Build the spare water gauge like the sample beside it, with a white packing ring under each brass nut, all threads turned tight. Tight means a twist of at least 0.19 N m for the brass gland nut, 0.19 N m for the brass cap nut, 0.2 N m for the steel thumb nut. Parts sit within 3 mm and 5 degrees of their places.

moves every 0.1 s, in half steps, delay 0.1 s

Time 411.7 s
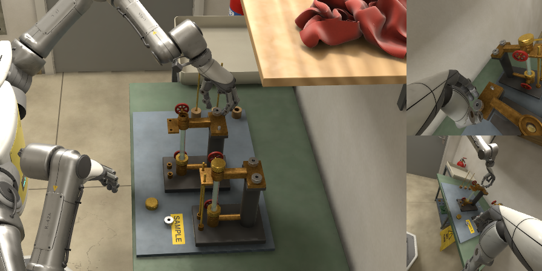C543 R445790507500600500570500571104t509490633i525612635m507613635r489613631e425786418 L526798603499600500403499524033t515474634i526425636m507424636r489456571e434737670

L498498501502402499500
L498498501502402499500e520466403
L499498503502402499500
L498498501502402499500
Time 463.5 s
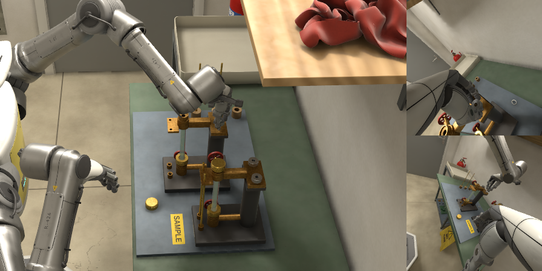C543 R445790507500600500570500571104t509490633i525612635m507613635r489613631e425786418 L527796588501600500470500405019t515469635i526435636m507433635r489453560e444729612

L497504502
L498510504
L498510504
L497508502e504506491
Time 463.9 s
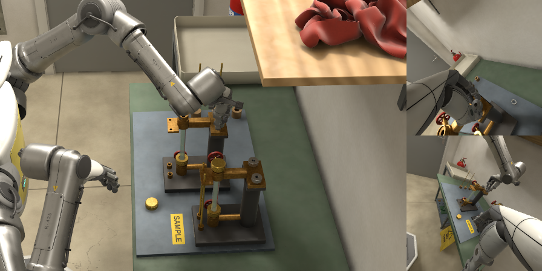C543 R445790507500600500570500571104t509490633i525612635m507613635r489613631e425786418 L528798588501600500470500405019t515469635i526435636m507433635r489453560e445729612

L497506502e504506491
L497504502e506506494
L498502504
hold
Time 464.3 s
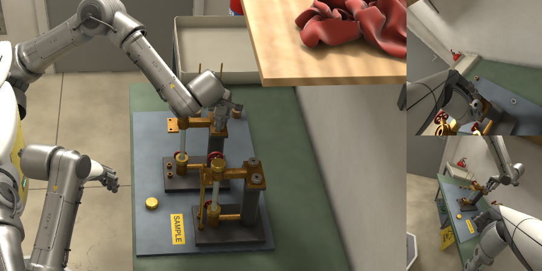C543 R445790507500600500570500571104t509490633i525612635m507613635r489613631e425786418 L527799588501600500470501405019t515469635i526436636m507433635r489453560e445729611

hold
Lt503485496i498509497
L499500503498504501500t504483496i498510497m500504499
L499500503500528500500t504483495m500504498
L498500504500558500500
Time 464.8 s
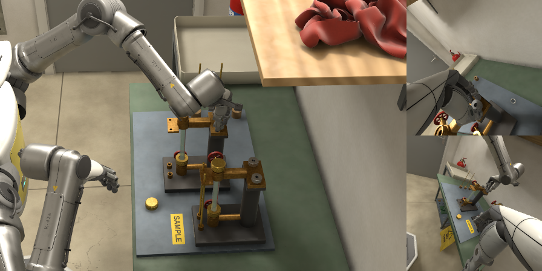C543 R445790507500600500570500571104t509490633i525612635m507613635r489613631e425786418 L528799588500600500462500408018t515470635i526436636m507434635r489453560e444728614

L498500504500582500500e478474577
L498500504500598500500
L498500504498606501500e484494613
L498500504498608501500
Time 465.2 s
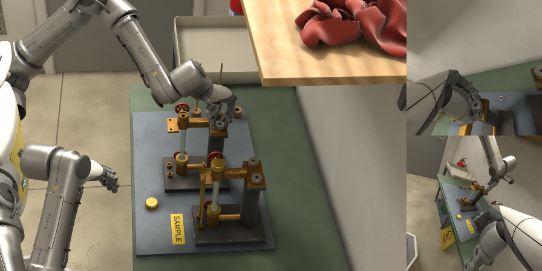C543 R445790507500600500570500571104t509490633i525612635m507613635r489613631e425786418 L528799588500600501417501444018t515469634i527436636m507434635r489453560e440724627

L496500505498608501500
L496500505497606499500e502544605
L498500504497606499500t504484496i497511496
L498500504498606501500e535594589
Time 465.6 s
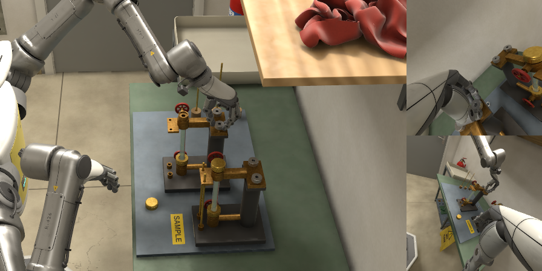C543 R445790508500600500570500571104t509490633i525612635m507613635r489613631e425786418 L527799588500600501402500521018t515469634i527435636m507433635r489453560e438729651

L499500505498604501500e551622577
L500500507498604501500
L500500507498604501500
L500500504498604501500
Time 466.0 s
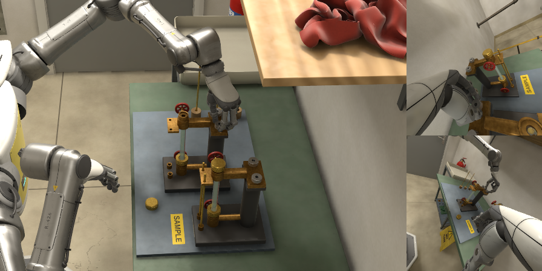C543 R445790508500600500571500571104t509490633i525612635m507613635r489613631e425786418 L527799588500600501445499584018t515468634i526434636m507433635r489453560e447750666

L501500506498606501500
L501500506498606501500e561550398
L500500504498594501500
L499500503501576502500t504486496i497514495m499506498
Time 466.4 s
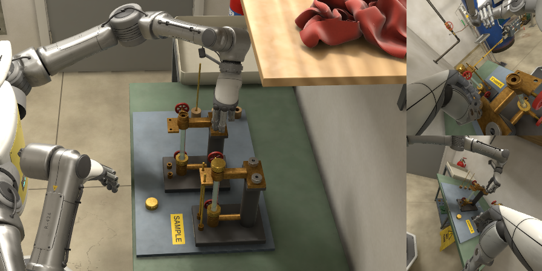C543 R445790507500600500570500571104t509490633i525612635m507613635r489613631e425786418 L527799588501600500520500598018t516467634i527433636m507432635r489453560e459765654

L499500503503546501500
Lt504486496
hold
hold
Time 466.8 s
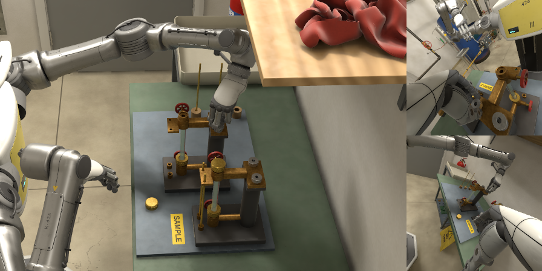C543 R445790507500600500570500571104t509490633i525612635m507613635r489613631e425786418 L527799588500600500546500589018t516467634i526434636m506432635r489453560e464767640

Lt503489497i498511496m500505498
L499500503500500500500t501496499i499504499m500502500
Lt500501500i500499500m500499500
L499498503
Lt500501500m500499500
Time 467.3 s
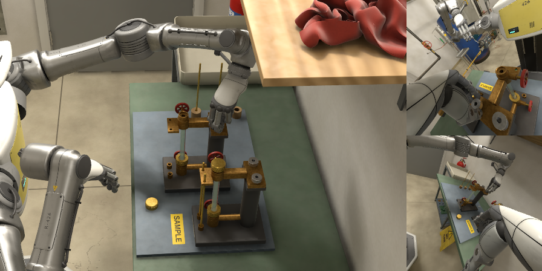C543 R445790507500600500570500571104t509490633i525612635m507613635r489613631e425786418 L527799588500600500546500589021t515468634i527432636m506431636r489453560e464767639

Lt500501500i499500500m500499500
Lt500503500i499499500m500497500
Lt499506500i499493499m500494500r500501503
Lt499505500i499492499r500501505
Lt500503500i499493499r500501506
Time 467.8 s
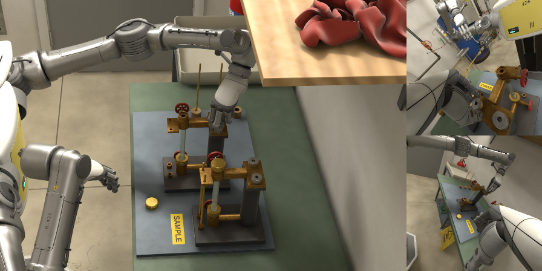C543 R445790507500600500570500571104t509490633i525612635m507613635r489613631e425786418 L528799588500600500546500589030t515473634i526427636m506426636r489454561e464767639

Li500499500r500501506
Lr500501505
Lr500502504
L497496502i500501500r500502503
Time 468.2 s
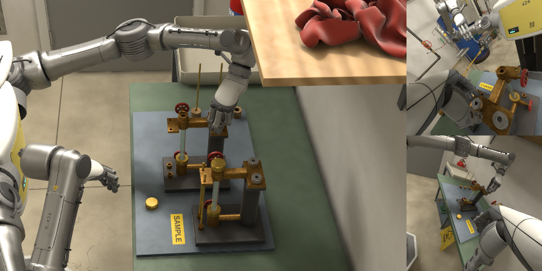C543 R445790507500600500570500571104t509490633i525612635m507613635r489613631e425786418 L528799588500600500546500589034t514474634i526424636m506424636r489456569e464767639

L497492502500496500500r500501502
L495490503500476500500
L495490503500450500500e479484568
L497492506499424498500
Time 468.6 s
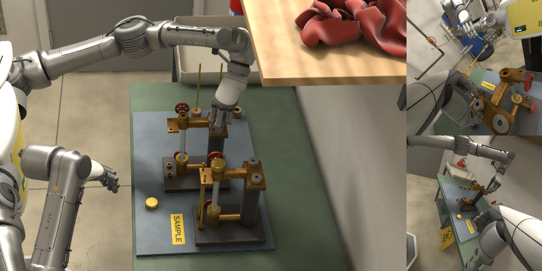C543 R445790507500600500570500571104t509490633i525612635m507613635r489613631e425786418 L528798588500600501535499594034t514474634i526424636m506424636r489457571e463766642

L496496505499408498500
L495498503497402499500
L496498500496400498500e447442560
L497498499498400497500
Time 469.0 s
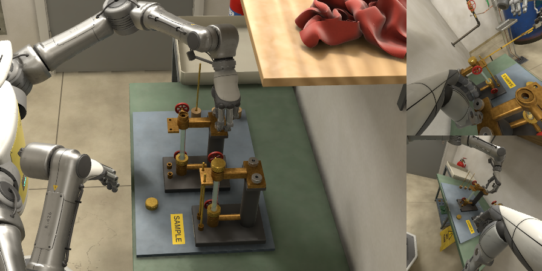C543 R445790508500600500570500571104t509490633i525612635m507613635r489613631e425786418 L528798589499600501467499595034t514474634i526424636m506424636r489457571e454759662

L496498500499402498500e449418504
L496498500497402499500
L497498502498400497500
L497498502500400496500
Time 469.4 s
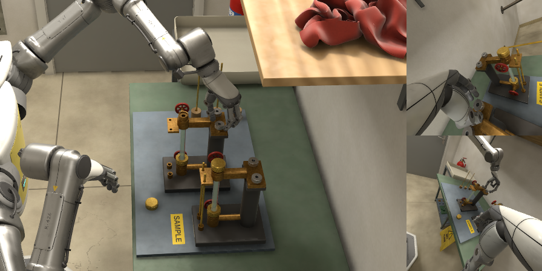C543 R445790507500600500570500571104t509490633i525612635m507613635r489613631e425786418 L527798588499600500412499548034t514474634i526424636m506424636r489457571e443742664

L497498502501402497500e494446425
L498498501501400497500
L498496501502400499500e510466397
L498498501502400499500
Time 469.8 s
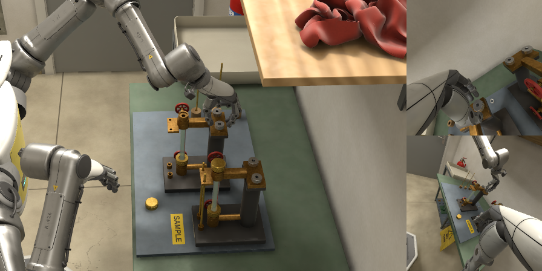C543 R445790507500600500570500571104t509490633i525612635m507613635r489613631e425786418 L527798588500600499403500475034t514474634i526424636m506424636r489457571e440730649

L498498501502400499500e519494385
L498498501502400499500
L497498502502402499500
L497504502503414501500e528538403
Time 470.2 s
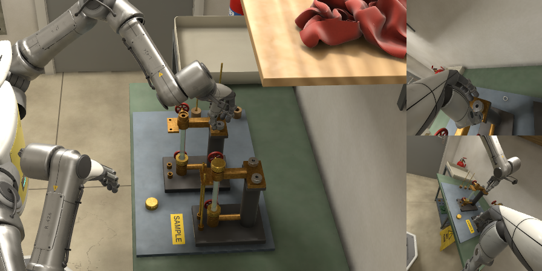C543 R445790507500600500570500571104t509490633i525612635m507613635r489613631e425786418 L528798588500600499446499416034t514474634i526424636m506424636r489457571e444728627

L497512502503430501500
L496510500503458501500
hold
hold
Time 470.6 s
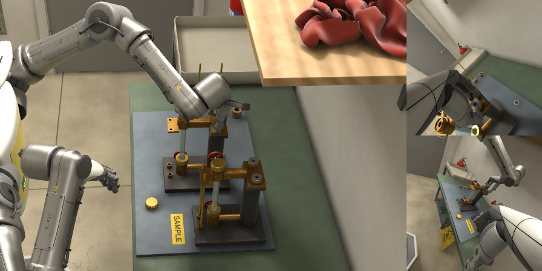C543 R445790507500600500571500571104t509490633i525612635m507613635r489613631e425785418 L528800588500600500485500401034t514474634i526424636m506424636r489457571e449735612

hold
hold
hold
Lt501497500i500504500m500504500
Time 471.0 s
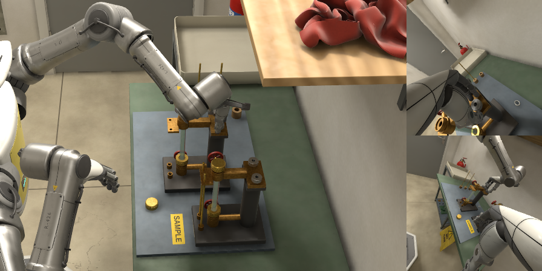C543 R445790507500600500570500571104t509490633i525612635m507613635r489613631e425786418 L527800588500600500485500401034t514474634i526424636m506424636r489457571e449735611

Lt501495500i500506500m500506500
Lt501495500i500506500m500506500
Lt501496500i500506500m500506500
Lt500501500i500506500m500506500
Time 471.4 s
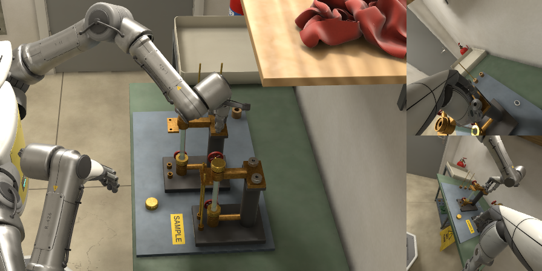C543 R445790507500600500570500571104t509490633i525612635m507613635r489613631e425786418 L527800588500600500485500401024t515470634i526430636m506430636r489457571e449735611

L498498504t500501500i500506500m500506500
Lt500496499i500502499m500502498
Lt501489497i499503498m500503497r500500498
Lt502483496i499504498m500505497r500500497
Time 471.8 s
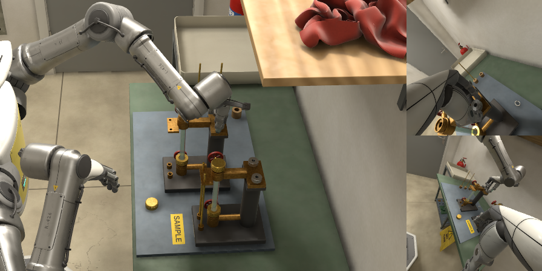C543 R445790508500600500570500571104t509490633i525612635m507613635r489613631e425786418 L527800588500600500485500401022t515471634i526434636m506433636r489457571e449735612

Lt502483496i499506498r500500497
L498498504499512498500t501485496r500500497
L498498504499536498500t501486496m500507497r500500497
L498498504500562500500t501489497m500506498r500500497e482472554
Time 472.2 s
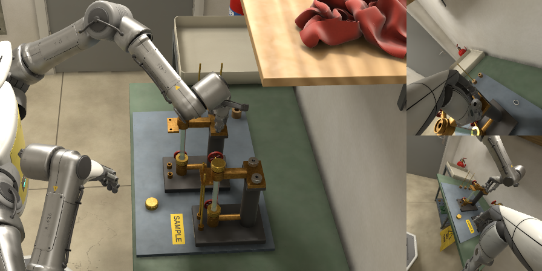C543 R445790507500600500570500571104t509490633i525612635m507613635r489613631e425786418 L527800588500600500478500402019t515469634i526434635m506433635r489456567e449734613

L499498505500584500500t501487496m500507497r500500497
L498498504498596501500t501486496r500499497e477478596
L498498504498600501500t501485496r500499497
L498498504499600498500t501485496m500506498r500499497
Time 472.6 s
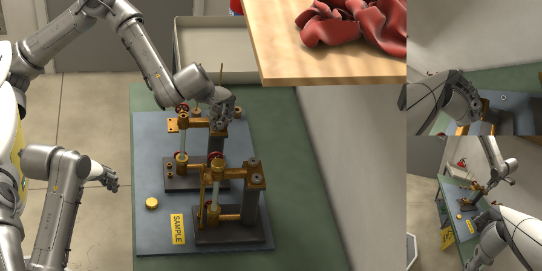C543 R445790507500600500570500571104t509490633i525612635m507613635r489613631e425786418 L527800588500600501424500435019t515469634i526434635m507433635r489456563e444728629

L498498504497600499500t501486496r500499498e489520605
L498498504498600501500t501486496
L498498504498600501500t501485496r500498499
L498498504497598499500t501486496e504550576
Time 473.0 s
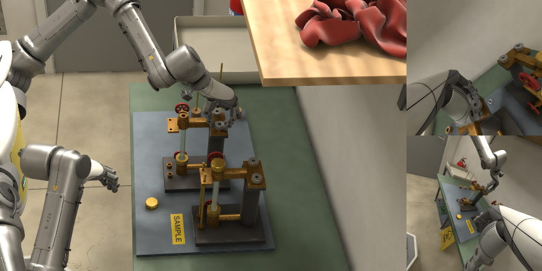C543 R445790508500600500570500571104t509490633i525612635m507613635r489613631e425786418 L527800588499600501400499504019t515469634i526434635m507433635r489455561e441731651

L499498505497598499500t501486496i498507498
L499498505497600499500t501486496
L499498505498600501500t501486497
L500498504498598501500t501486497
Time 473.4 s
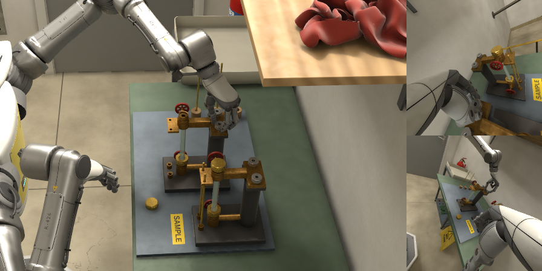C543 R445790507500600500571500571104t509490633i525612635m507613635r489613631e425786418 L527800588500600501436499577019t515468634i526433636m507433636r489453560e446748666

L500498504498600501500t501487496e558580472
L499498505498600501500t501486496
L499498503499600503500t501487496i499509497
L499498503499594503500t501487497
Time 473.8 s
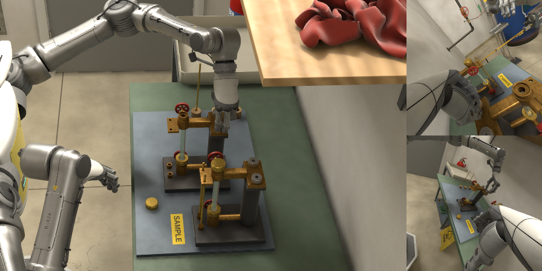C543 R445790507500600500570500571104t509490633i525612635m507613635r489613631e425786418 L527800588501600500495500600019t516468634i526432636m507432636r489453560e454760661

L498498504500580500500t501488497e542518388
L497498502500556500500t501488497m499508497
L497498502501528502500t501488496
Lt501488497
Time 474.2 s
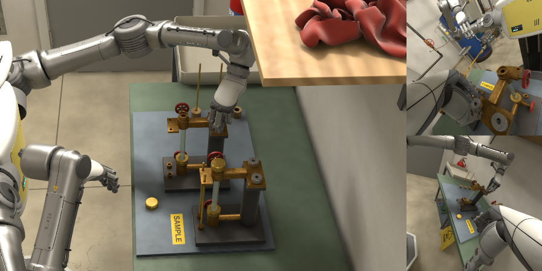C543 R445790507500600500570500571104t509490633i525612635m507613635r489613631e425786418 L527800588501600499545500589019t516468634i527432636m506433636r489453560e463766642

Lt501487496m500507497
Lt501488496
Lt500493498i499505498m500504498
L498496504t500499500i500501500m500501500
Lt500501500i500499500m500499500
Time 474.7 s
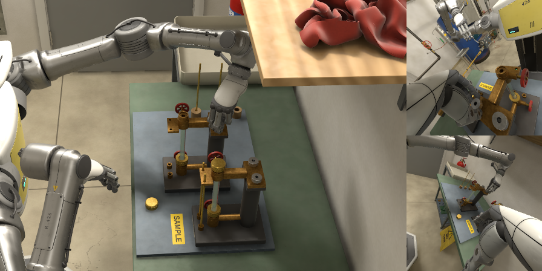C543 R445790507500600500570500571104t509490633i525612635m507613635r489613631e425786418 L527800588500600500546500589020t515468634i527432635m506432636r489453560e464766639

hold
Lt500501500i500499500m500499500
Lt500501500
Lt499504500i500496500m500496500
Lt499505500i499493499m500493499r500502505
Lt499503500i499495499
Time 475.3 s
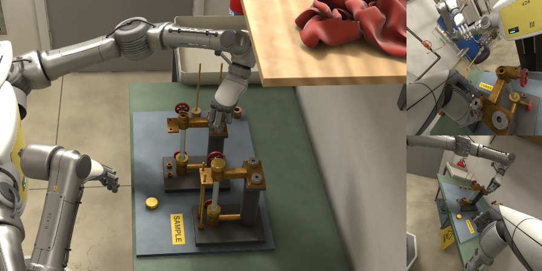C543 R445790507500600500570500571104t509490633i525612635m507613635r489613631e425786418 L528799588500600500546500589025t515470634i527429636m506430636r489453560e464766639

Lm500497499r500501506
L497496502r500501506
L497492502i500501500m500501500r500501505
L496490500500488500500r500501504
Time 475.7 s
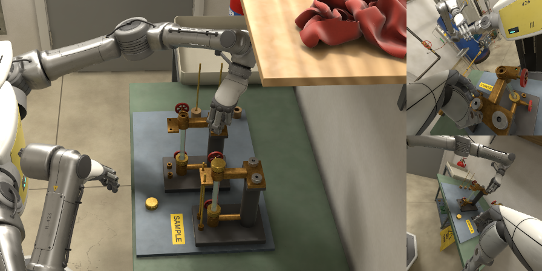C543 R445790508500600500570500571104t509490633i525612635m507613635r489613631e425786418 L528799588500600500546500589033t515474634i526424635m506424635r489455567e464766639

L494490501500462500500
L496492505499436498500e475488588
L497496506499416498500e460474599
L496498505499404498500
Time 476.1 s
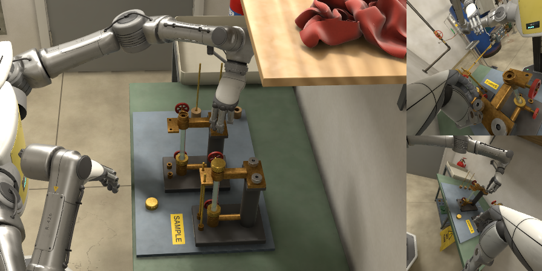C543 R445790507500600500570500571104t509490633i525612635m507613635r489613631e425786418 L528798588500600501521499598033t515474634i526425635m506425635r489456571e460764649

L494498501497402499500e444446571
L496498500497402499500
L496498500499400498500
L497498502498400497500e449412488
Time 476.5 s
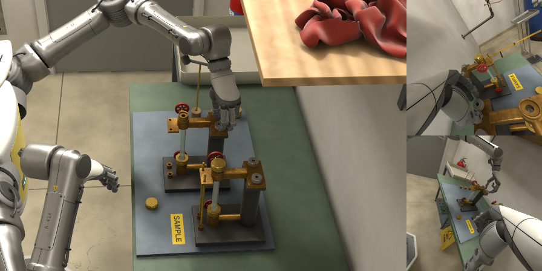C543 R445790508500600500570500571104t509490633i525612635m507613635r489613631e425786418 L528798588499600501451499587033t515474634i526425635m506425635r489456571e449752664

L497498502498402497500
L497498502499402498500
L497498502499400498500
L498498501501400497500e496448412
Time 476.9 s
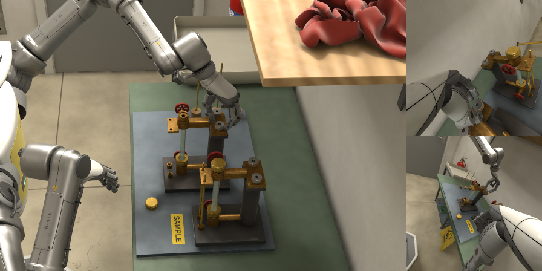C543 R445790507500600500570500571104t509490633i525612635m507613635r489613631e425786418 L527798588499600500405499531033t515474634i526425635m506425635r489456571e440734658

L499498503502400499500
L499498503502400499500e510474388
L498498501502400499500
L497496502503400498500
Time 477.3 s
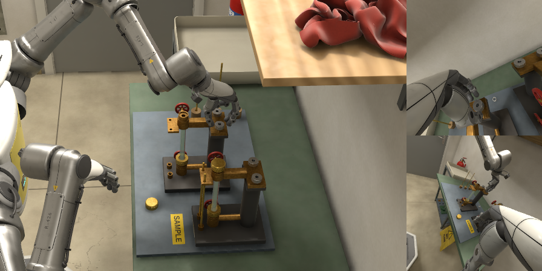C543 R445790507500600500570500571104t509490633i525612635m507613635r489613631e425786418 L527798588499600499409499458033t515474634i526425635m506425635r489456571e440725639

L497498502504400500500e527522383
L497502502503406501500
L497508499502420499500
L497512502503444501500
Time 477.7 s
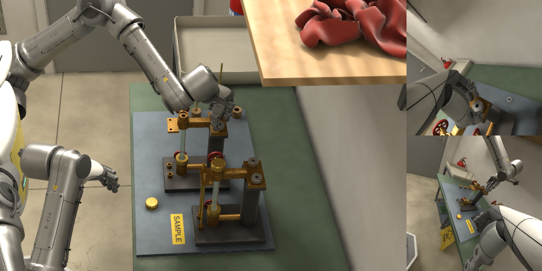C543 R445790507500600500570500571104t509490633i525612635m507613635r489613631e425785418 L527798588500600499460499408033t515474634i526425635m506425635r489456571e445729617

L495508503501472502500
hold
hold
hold
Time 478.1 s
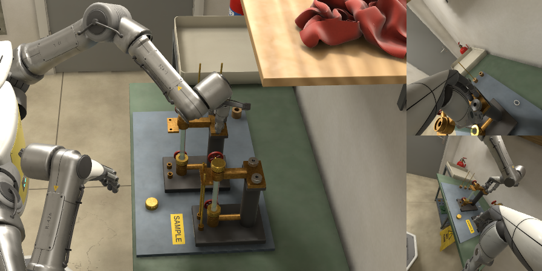C543 R445790507500600500570500571104t509490633i525612635m507613635r489613631e425785418 L527800588500600500486500401033t515474634i526425635m506425635r489456571e448733610

L498498501t500498500i500502500m500503500
Lt501496500i500503500m500505500
Li500504500
Lt501496500i500504500m501505500
